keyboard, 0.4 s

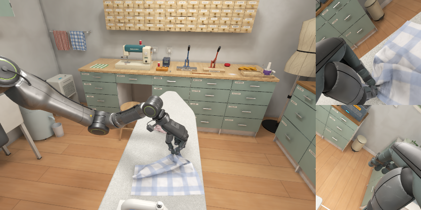R 51 -99 208, 0 100 0, 99 0 -14, 114, tips 18 -13 147, 25 124 148, 5 125 149, -15 125 145, -33 123 122. L 91 551 552, 1 100 0, -98 1 21, 0, tips 18 -42 148, 20 -58 149, 8 -52 76, -11 -49 68, -25 -48 62. Camera 1469, 0 48 88, 100 -1 0

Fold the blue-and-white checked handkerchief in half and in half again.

L> r1 ring -1 -2 -1 little 0 -1 -1
